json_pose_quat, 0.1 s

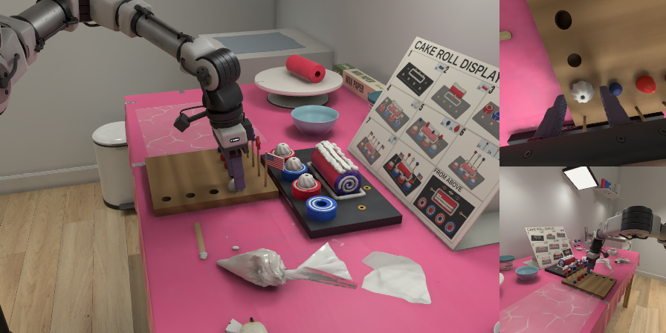R 664 47 807, 13 -1 -99, 2 100 -1, 49. Base. Camera 455 -801 1280, 24 86 -46, 96 -28 -1
{"arm": {"position": [0.664, 0.047, 0.807], "rotation": [0.063, 0.007, 0.998, -0.003], "gripper": 0.049}, "base": [0.000, 0.000, 0.000]}

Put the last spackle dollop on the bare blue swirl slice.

{"arm": {"position": [0.664, 0.047, 0.795], "rotation": [0.064, 0.008, 0.998, -0.003]}, "base": [0.000, 0.000, -0.001]}
